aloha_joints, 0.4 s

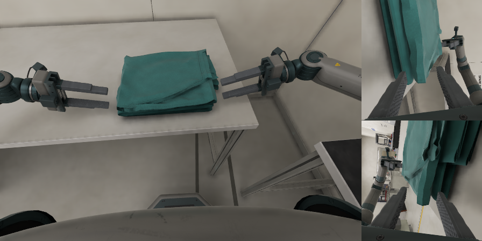R joints 58 67 -70 111 -33 51 8, 503 -175 88, -5 95 -30, 1 -30 -96, 60. L joints 51 76 -65 114 151 -49 4, 480 229 88, 6 -95 -30, 2 -30 95, 60. Torso joints 582. Base. Head -3 57. Camera 123 -3 493, 54 -3 -84, -5 -100 0
[0.884, 1.334, -1.132, 1.998, 2.628, -0.855, 0.070, 0.47, 1.017, 1.169, -1.226, 1.929, -0.574, 0.892, 0.134, 0.47, 0.582, 0.000, 0.000, 0.000, -0.049, 0.999]

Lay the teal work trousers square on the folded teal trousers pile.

[1.062, 1.333, -1.095, 1.853, 2.497, -1.095, 0.272, 0.62, 1.244, 1.141, -1.258, 1.713, -0.653, 1.146, 0.265, 0.62, 0.582, 0.000, 0.000, 0.000, -0.052, 0.999]
